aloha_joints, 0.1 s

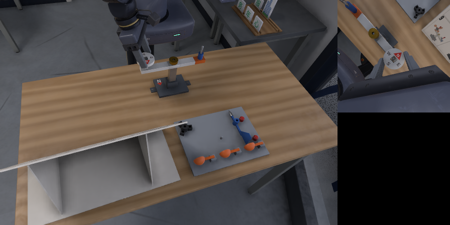R joints 30 23 114 25 49 -113, 368 -96 174, 13 30 -95, 90 -43 -1, 56. Torso joints 526. Base. Camera 909 -227 665, -53 23 -82, 31 95 7
[0.529, 0.397, 1.983, 0.444, 0.854, -1.967, 0.51, 0.526, 0.000, 0.000, 0.000]

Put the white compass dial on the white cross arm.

[0.530, 0.413, 1.988, 0.452, 0.835, -1.981, 0.42, 0.526, 0.000, 0.000, 0.000]
